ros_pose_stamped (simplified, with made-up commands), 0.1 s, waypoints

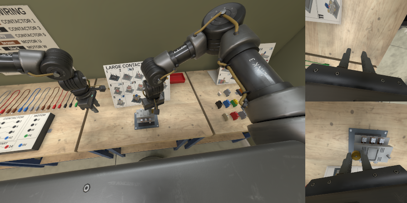R 424 -47 119, 0 0 -100, -29 96 0, 24. L 461 272 153, 0 0 -100, -100 0 0, 30. Base. Head -7 55. Camera 122 -8 648, 57 -7 -82, -12 -99 0
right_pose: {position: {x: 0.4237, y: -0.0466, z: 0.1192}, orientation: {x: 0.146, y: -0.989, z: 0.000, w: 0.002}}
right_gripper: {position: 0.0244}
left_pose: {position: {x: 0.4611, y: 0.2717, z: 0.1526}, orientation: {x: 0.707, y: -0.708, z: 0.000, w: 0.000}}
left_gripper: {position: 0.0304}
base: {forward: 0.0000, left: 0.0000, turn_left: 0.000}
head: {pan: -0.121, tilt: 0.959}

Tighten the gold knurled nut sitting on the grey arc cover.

right_pose: {position: {x: 0.4241, y: -0.0469, z: 0.1199}, orientation: {x: -0.298, y: -0.955, z: -0.001, w: 0.000}}
right_gripper: {position: 0.0144}
left_pose: {position: {x: 0.4607, y: 0.2702, z: 0.1536}, orientation: {x: 0.707, y: -0.707, z: 0.001, w: 0.002}}
head: {pan: -0.106, tilt: 0.957}
